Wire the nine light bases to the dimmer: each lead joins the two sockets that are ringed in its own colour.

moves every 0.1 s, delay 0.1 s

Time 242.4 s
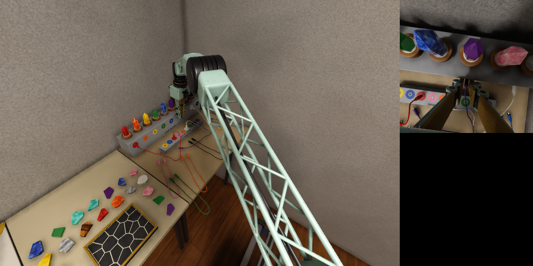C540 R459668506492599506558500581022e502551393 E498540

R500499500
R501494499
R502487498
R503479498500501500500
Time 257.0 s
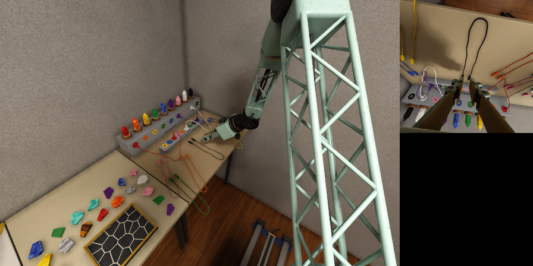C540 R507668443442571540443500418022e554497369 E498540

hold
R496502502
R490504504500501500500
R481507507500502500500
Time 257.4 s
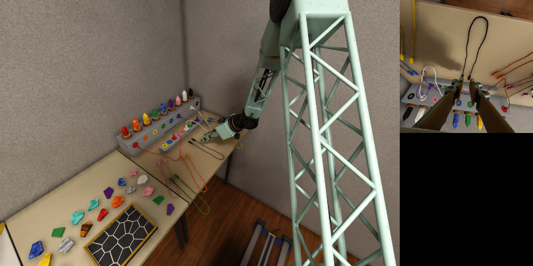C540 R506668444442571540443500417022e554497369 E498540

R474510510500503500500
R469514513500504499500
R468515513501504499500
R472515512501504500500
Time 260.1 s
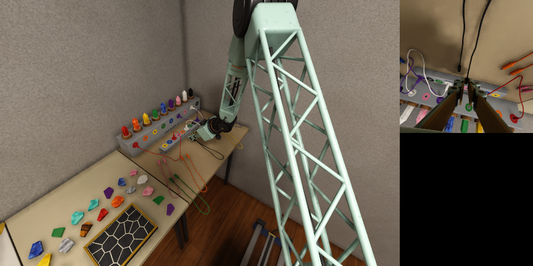C540 R483674454445570546447513416010e534504374 E498540

R501476508522472485500
R502479512522473485500
R502481515523473485500
R502485518523474484500
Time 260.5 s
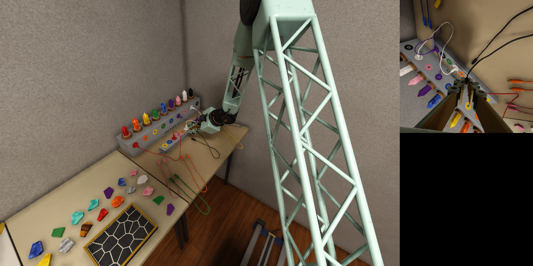C540 R483664456443569545485546412010e537498370 E498540

R503489522523474484500
R503492524523474484500
R504496525523474483500
R504498525523475483500
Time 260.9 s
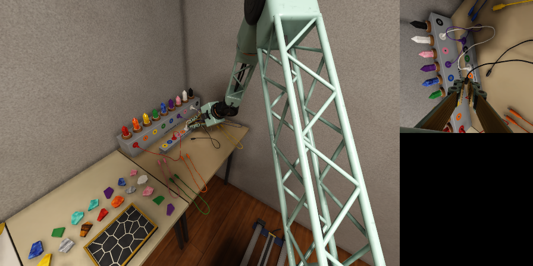C540 R485658466441567545538572442010e539498370 E498540

R504499525523475483500
R503499525523475483500
R503499525523475483500
R503500525524475483500
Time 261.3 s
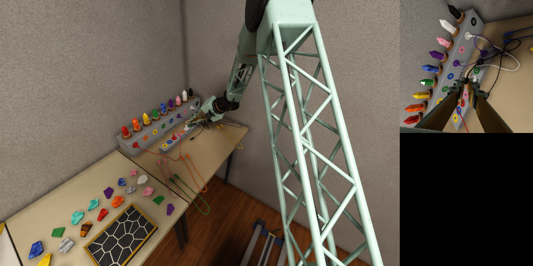C540 R486657477440567544571569490011e541503374 E498540

R504500525524475483500
R504501525523475482500
R503504526522475482500
R503507525522475482500
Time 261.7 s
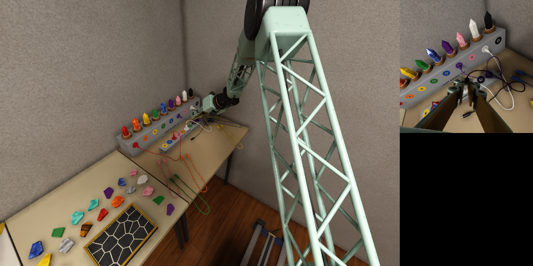C540 R488658487441568543580547536011e542508378 E498540

R503512524521476483500
R503518521517480486500
R502527515511487491500
R501528509506494496500
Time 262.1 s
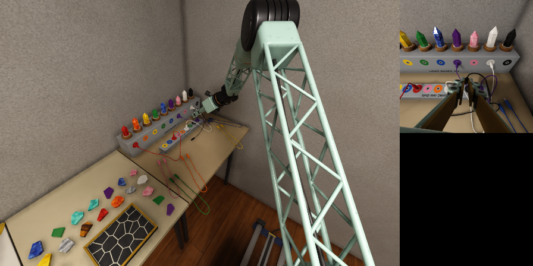C540 R489662498442570542566510575011e542517384 E498540

R500524504503499499500
R500514500
R500507499
R500502499
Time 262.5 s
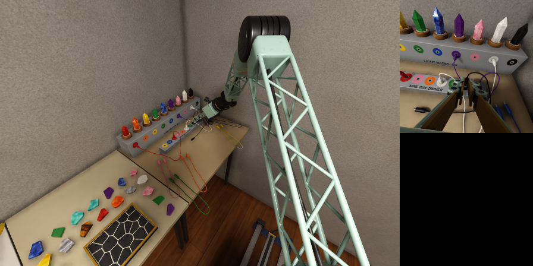C540 R489673501442570542559500581011e542525388 E498540

hold
hold
hold
R500502500
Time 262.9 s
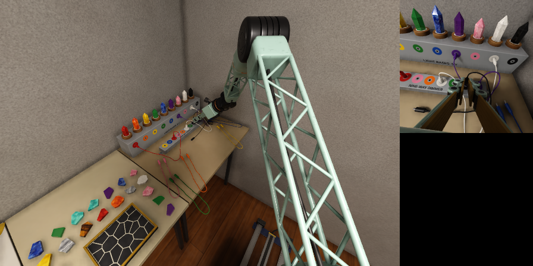C540 R489674501443570542559500581011e542525388 E498540

R499505500
R499507501
R500507501
R500506500
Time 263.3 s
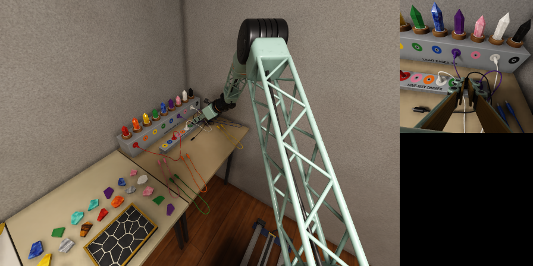C540 R489676501443570542559500581011e542526389 E498540

R500507500
R500509500
R500511500
R500512500
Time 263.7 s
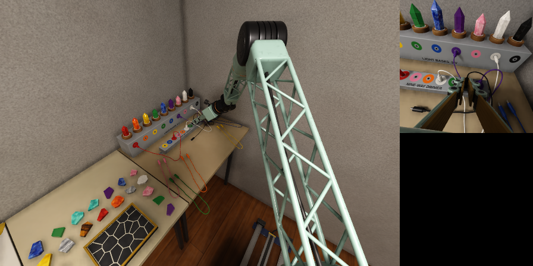C540 R489678501442570542559500581010e542528390 E498540

R500511500
R500511500
hold
hold
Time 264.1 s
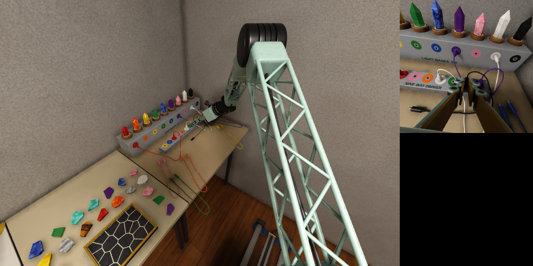C540 R489678501441569543559500581010e542529391 E498540

R500506500
R500502500498500497511
R500501500
hold
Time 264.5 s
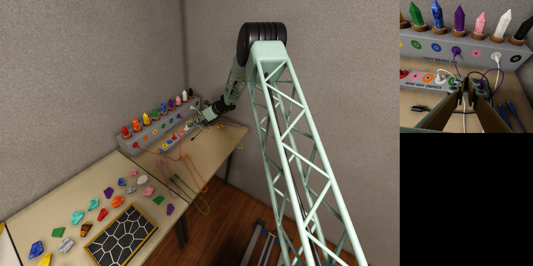C540 R489678501442570542559500581010e542528390 E498540

R500501499500501500500
R501499499
R504495497
R507490495
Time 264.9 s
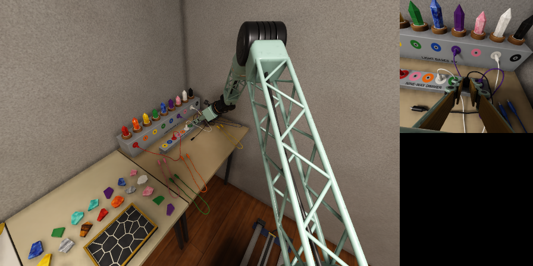C540 R489678500443571542559500580022e542528390 E498540

R510478493500497499500
R511468492500494497500
R507467494501488494500
R502472497501482491500
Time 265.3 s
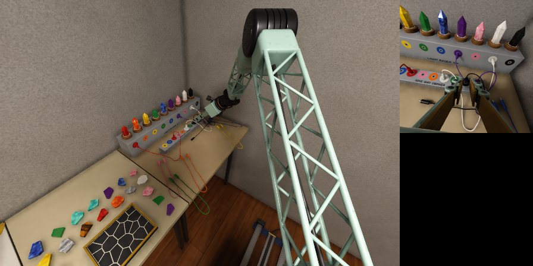C540 R493667498443572540554497584022e544520386 E498540

R499479493500477489500
R497481483501472487500
R495485476502470486500
R494490472502469485500
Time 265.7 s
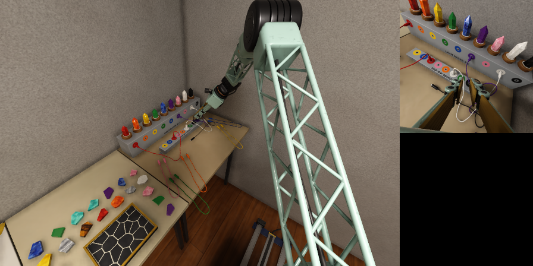C540 R493658492445581521519488597022e544516383 E498540

R494495471502469485500
R493498470501469484500
R492499469501469484500
R492499468501468484500
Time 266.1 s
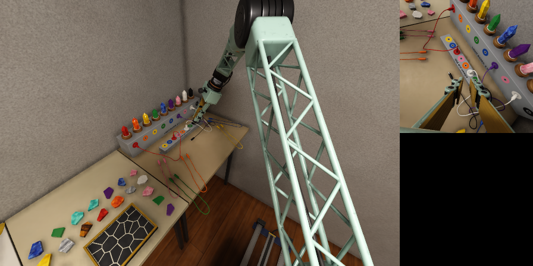C540 R491656480459591502471485594022e537513381 E498540

R492500468502468484500
R491503468502469484500
R491506469501472485500
R493509473500477487500
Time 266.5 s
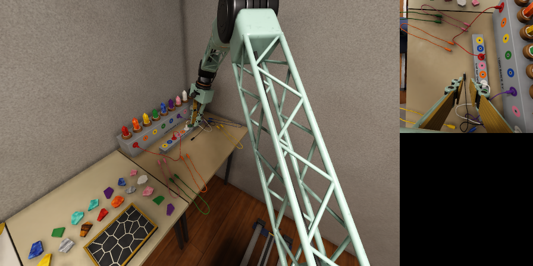C540 R488656466482598493429492570022e524509376 E498540

R495512480500484491500
R496516489499492495500
R498514496499497498500
R499508499
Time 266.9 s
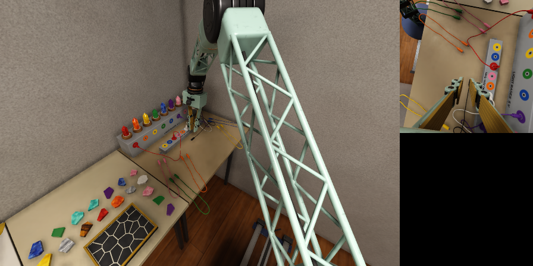C540 R486661459494599492417500555022e515508374 E498540

hold
hold
hold
hold
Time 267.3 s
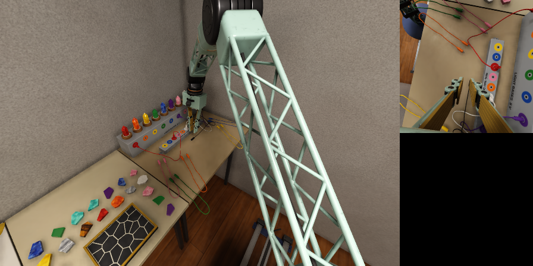C540 R486663459495599491416501555022e515509374 E498540

hold
R500504502
R499509506
R498518511500502500500
R498524513500504500500
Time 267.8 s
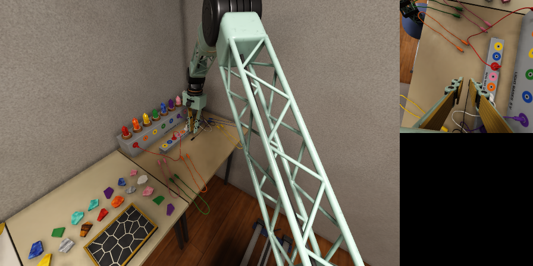C540 R486664460495599491416500555022e515511376 E498540

R498529513501505501500
R498530512501504501500
R499529508
R499528505501501500500
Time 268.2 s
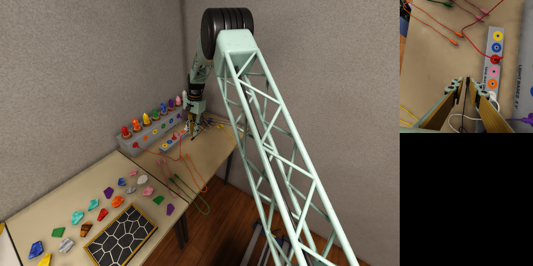C540 R485676466494599490420501560022e514521382 E498540

R499523501
R499516500
R500508499
R500503500
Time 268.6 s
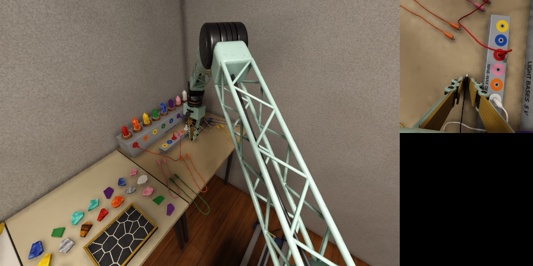C540 R484687467494599491420501560022e513528386 E498540

hold
R500500500
hold
hold
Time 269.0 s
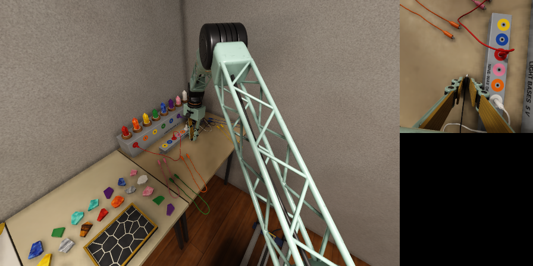C540 R484687467494599491420500560022e513528386 E498540

hold
R500500500500500500478
hold
hold
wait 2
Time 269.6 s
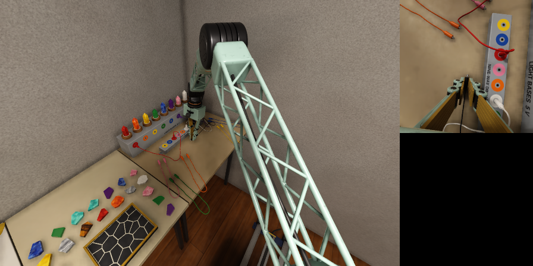C540 R484687467494599491420500560012e513528386 E498540

hold
R500497500
R500490500
R500478500501501500500
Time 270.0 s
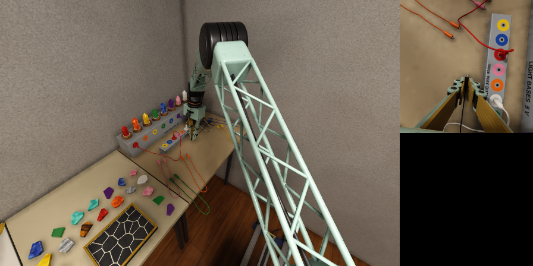C540 R484686467494599491420500560011e513528385 E498540

R500466499502503499500
R500454500504507497500
R500448502506512495500
R501450508508516493500
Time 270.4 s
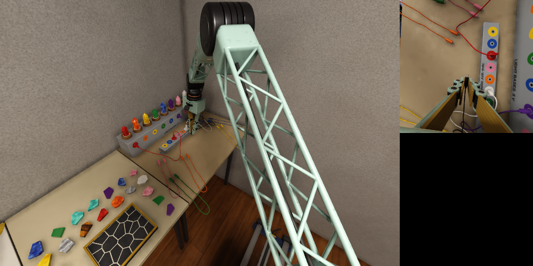C540 R484670467495600498426498567011e513517379 E498540

R502459518510518493500
R504472531511520494500
R506484542512523495500
R508494550513525496500
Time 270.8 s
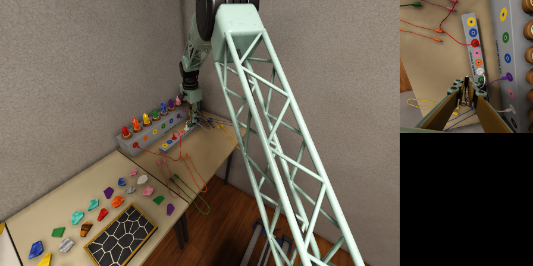C540 R486654477505599512448492585011e511506371 E498540

R509499555516526497500
R510501558518526498500
R510502558520526500500
R510503558520526501500
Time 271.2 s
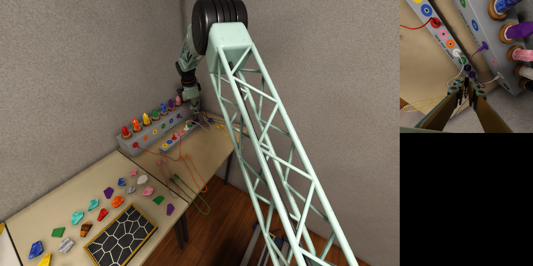C540 R489653500515595527484475596011e508516377 E498540

R510502558521525502500
R511503559522524504500
R511502558523523506500
R510503555522520506500
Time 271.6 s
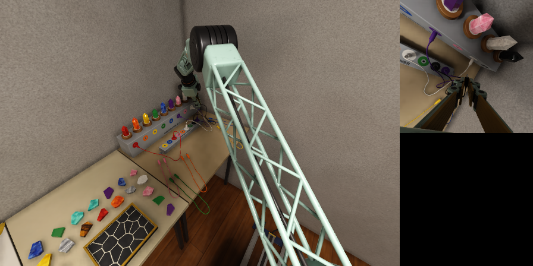C540 R493653525524587544522451585011e506530384 E498540

R509506549519516506500
R508509539515511504500
R506512526511507503500
R503520516507503501500
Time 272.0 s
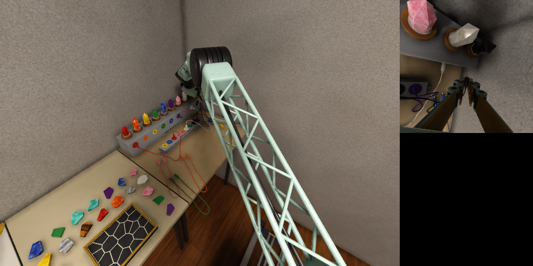C540 R497656544528578556544438565011e505545391 E498540

R499528508503501500500
R497529504
R498522502
R499511501
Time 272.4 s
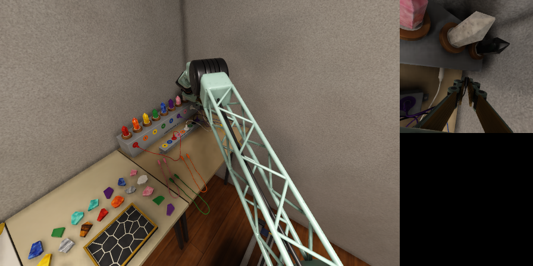C540 R496665547529576558546436562011e504554394 E498540

hold
R500502500
hold
hold
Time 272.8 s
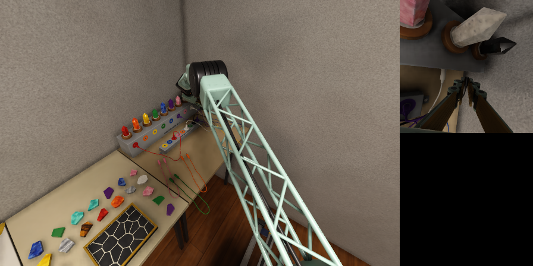C540 R496668547529576558545436562011e503556395 E498540

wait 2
R497500502
R494501504
R493501505
R494501505
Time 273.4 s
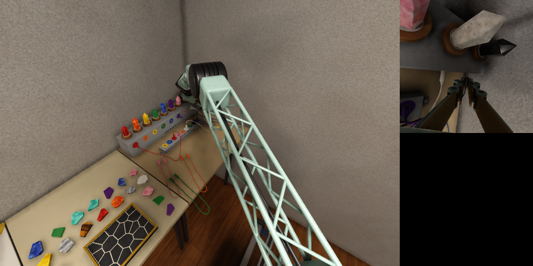C540 R495668548529576558546436562011e503558395 E498540

R494499504
R494500504
R493500505
R492500507
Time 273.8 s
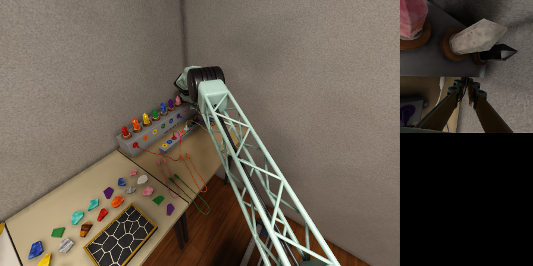C540 R493669550529576557545436562011e501562396 E498540

R491500507
R493500506
R493500506
hold
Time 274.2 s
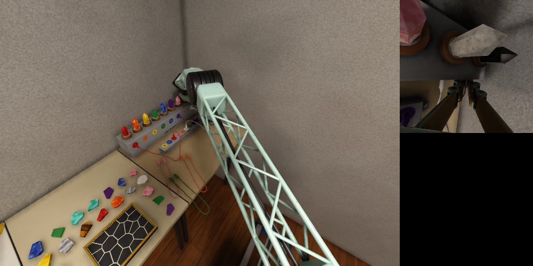C540 R491669551530577557545436562011e500565397 E498540

hold
R496500504
R499500502502499501511
R499500501
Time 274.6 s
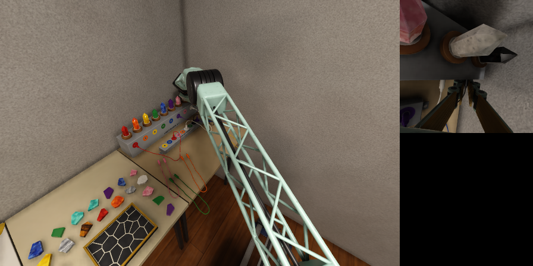C540 R492669550530576557545436562011e501565396 E498540

hold
hold
hold
hold
R499499500
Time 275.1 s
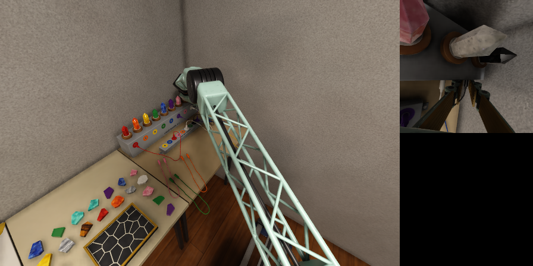C540 R492669550529576558545435561021e501563396 E498540

R498495496
R496489492
R496480487500501503500
R497477486499504506500
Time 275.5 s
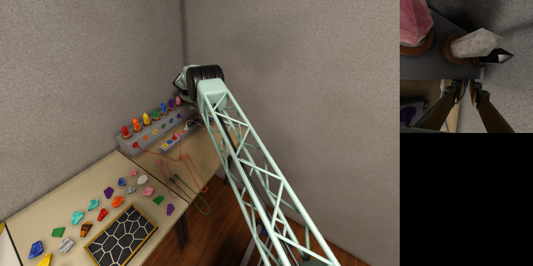C540 R491666549529576559545435561022e501559395 E498540

R502479488498509513500
R506487493497513520500
R511493494496517525500
R512495493496519528500
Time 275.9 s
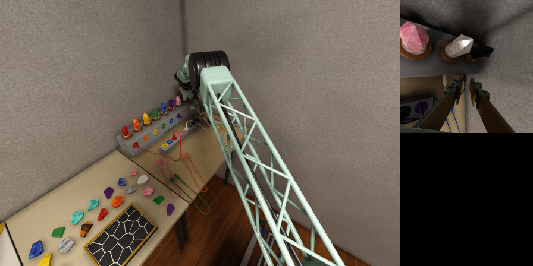C540 R491659544524579556559442556022e505547392 E498540

R513497492495521530500
R514497492494522530500
R513497492494522530500
R512499492494522529500
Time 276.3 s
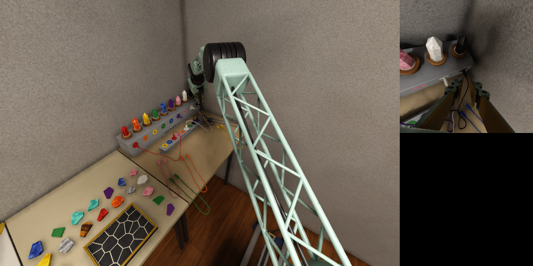C540 R496656541503588546593481531022e517541393 E498540

R513499492493522529500
R513500492493522529500
R513500491493523529500
R512500491492524528500
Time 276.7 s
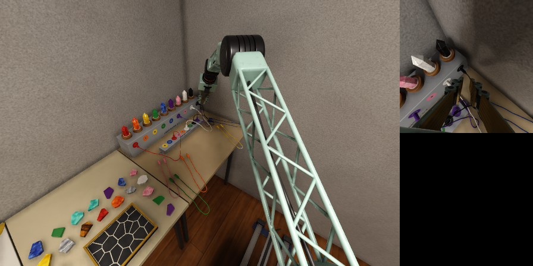C540 R502656537481589542597522497022e531536393 E498540

R513500491491524527500
R513500491491524527500
R512501491491525527500
R512502491490525527500
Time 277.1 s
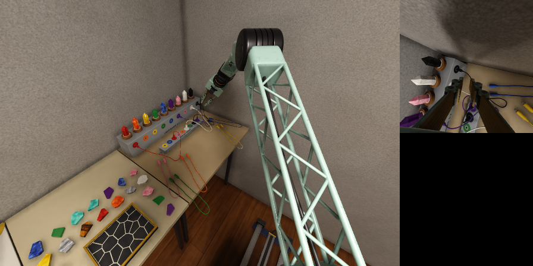C540 R507656533463582543573555459022e543532392 E498540

R511502490490525526500
R512501490490525525500
R510501489489526525500
R511502490488526525500
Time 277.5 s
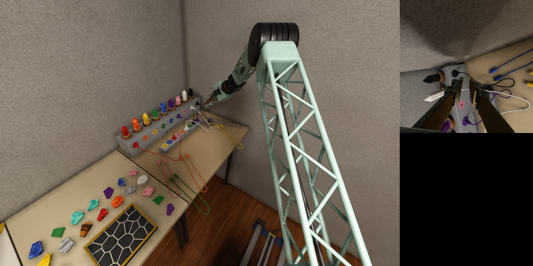C540 R511656529451572549526566430022e552528390 E498540

R510502490489526524500
R510501489489527523500
R509500489489527522500
R509500489488527522500
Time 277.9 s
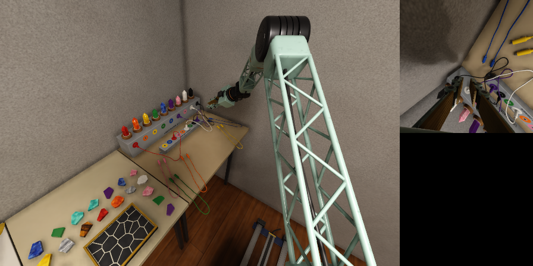C540 R516657524449562559471553420022e556524388 E498540

R508501489488527522500
R508500489489527520500
R509500488490527519500
R511501486491525517500
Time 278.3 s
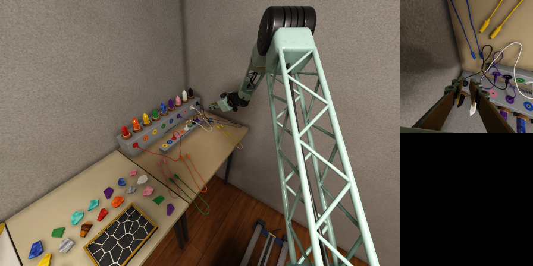C540 R520657520454557568431526432022e554518385 E498540

R512500487493518512500
R510500489495510506500
R506500493
R502500497
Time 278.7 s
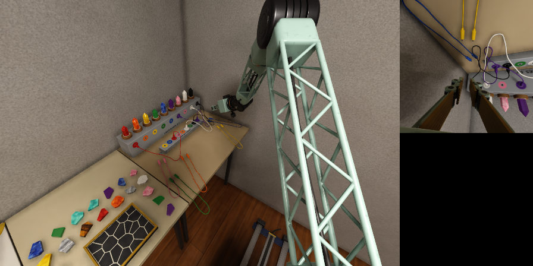C540 R525657514465556575409500458022e553513382 E498540

hold
hold
hold
R502504496
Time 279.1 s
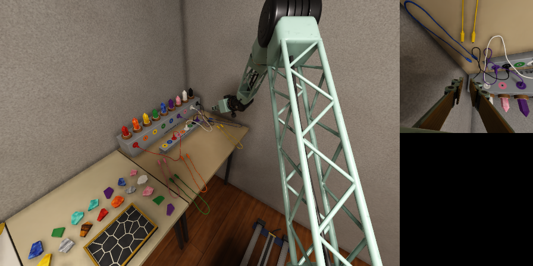C540 R526657513465557574409500458022e553513381 E498540

R504509491
R508516483
R511522477500498500500
R513527472500497500500
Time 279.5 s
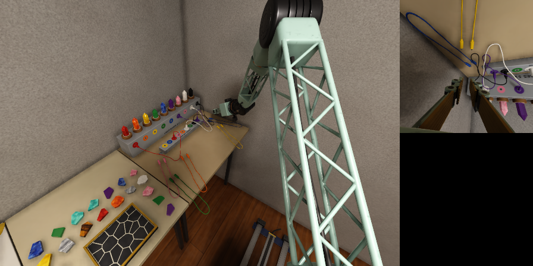C540 R528662507465557574409500457022e554513382 E498540

R514530472499497500500
R511530476499497500500
R508529483
R505529490499498500500
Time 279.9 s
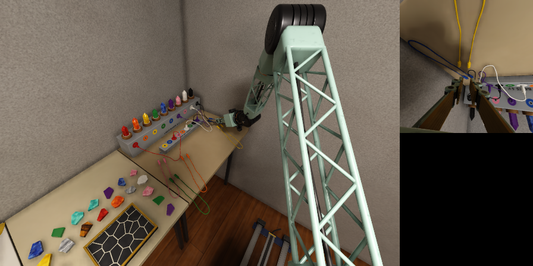C540 R533675496463557573411501454022e560518384 E498540

R501527497
R499522502
R498517503
R499509502
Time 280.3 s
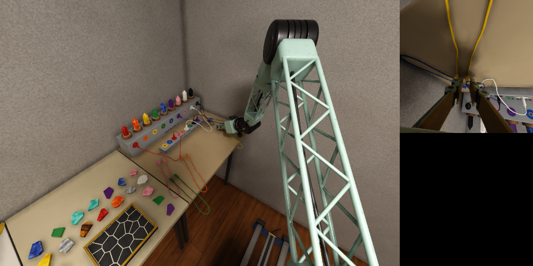C540 R534685495462558572412500453022e562527389 E498540

R499504500
hold
R500500500
hold
hold
